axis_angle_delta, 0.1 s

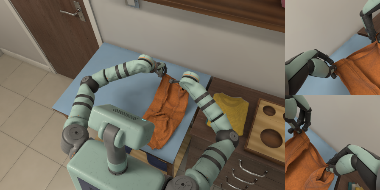R 642 -36 121, -1 17 -98, 100 5 -1, 0, tips 12 34 104, 18 41 105, 3 40 107. L 652 96 121, -3 -17 -98, -100 6 2, 0, tips 17 -49 99, 17 -56 104, 4 -31 101. Base. Camera -49 -249 1125, 45 32 -83, 46 -89 -10

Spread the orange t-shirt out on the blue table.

right position: 1.6 0.0 -2.0; rotation: 0.03 1.00 0.00 2.6; gripper: 0.0; thumb: 0.6 3.7 -2.3; index: -0.3 -2.4 -1.5; middle: 0.1 -1.5 -1.0
left position: 1.6 -0.1 -2.1; rotation: 0.17 0.99 0.00 2.2; thumb: 0.1 -1.8 -1.3; index: 0.0 1.8 -0.7; middle: 0.1 0.4 -0.3
base: 0.0 0.0 0.0
